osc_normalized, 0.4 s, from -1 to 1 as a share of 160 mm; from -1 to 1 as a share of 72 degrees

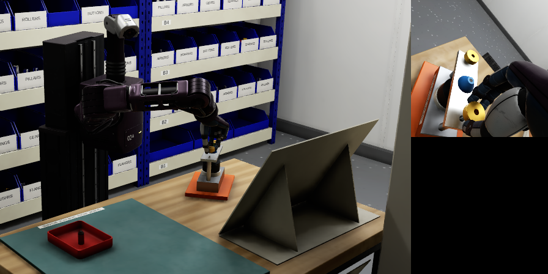R 488 -228 141, 0 0 -100, 13 99 0, 18, tips 12 22 104, 21 52 106, 4 53 105, -8 36 47, -18 35 42. Base. Camera 1176 -1876 759, -37 87 -31, 91 40 4

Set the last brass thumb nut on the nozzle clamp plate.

[-0.003, 0.002, -0.011, 0.000, 0.000, 0.000, 0.92, 0.006, -0.005, 0.000, 0.000, 0.000, 0.000, 0.000, 0.000, 0.000, -0.003, 0.008, -0.004, 0.000, 0.000, 0.000, 0.000, 0.000, 0.000]
